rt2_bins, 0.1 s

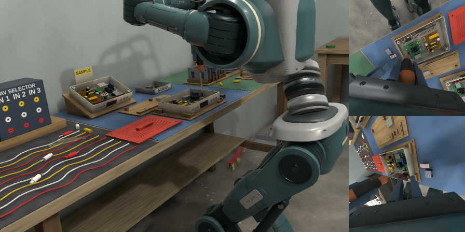R 344 -187 118, 0 67 -75, -1 -75 -67, 20. L 343 -96 178, -1 -1 -100, 63 78 -1, 29. Base. Camera -381 975 376, 60 -74 -31, -79 -61 -8

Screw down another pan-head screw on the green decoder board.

0 128 128 128 128 128 128 209 128 127 128 127 128 172 255 128 128 128
